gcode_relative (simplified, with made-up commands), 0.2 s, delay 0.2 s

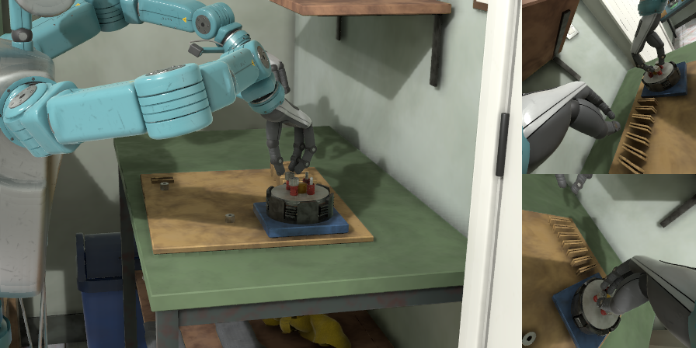R 552 -280 116, -1 0 -100, 99 14 -1, 17, tips 15 31 125, 24 63 126, 6 63 125. L 624 -67 176, 14 -21 -97, -53 81 -26, 1, tips 16 -35 124, 16 -59 125, 7 -43 74. Base. Camera -153 -1614 561, 42 86 -29, 90 -44 1

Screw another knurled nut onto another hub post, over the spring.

T1 G91 G1 X0.5 Y0.1 Z0.4 A-0.2 B-0.4 C19.4 S17.1
T2 G91 G1 X0.0 Y0.0 Z0.0 A0.0 B0.0 C0.0 S1.4
